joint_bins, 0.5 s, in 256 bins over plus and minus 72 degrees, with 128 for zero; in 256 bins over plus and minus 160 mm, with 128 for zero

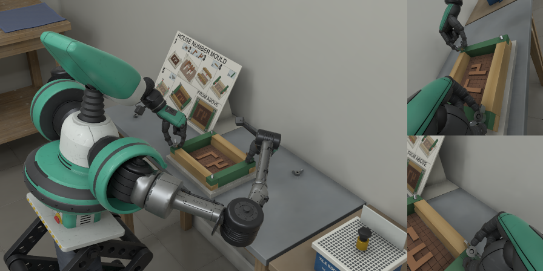R joints 76 55 -63 102 87 -53 24, 565 -111 78, -15 41 -90, 91 41 4, 12, tips 17 28 125, 15 65 126, 7 45 67, -10 42 59, -22 40 53. L joints 75 69 -64 138 73 -60 19, 409 103 76, 2 -3 -100, -65 76 -4, 13, tips 14 -26 125, 15 -63 126, 6 -45 63, -10 -43 56, -22 -42 51. Torso joints 182. Base. Camera -400 -1175 1089, 49 68 -55, 81 -59 0

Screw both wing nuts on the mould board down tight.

133 125 125 130 117 120 134 26 127 128 128 128 128 128 128 127 131 128 128 130 128 128 130 134 118 128 120 137 112 122 27 129 126 128 128 127 128 128 130 135 128 129 132 128 129 134 128 128 128 128
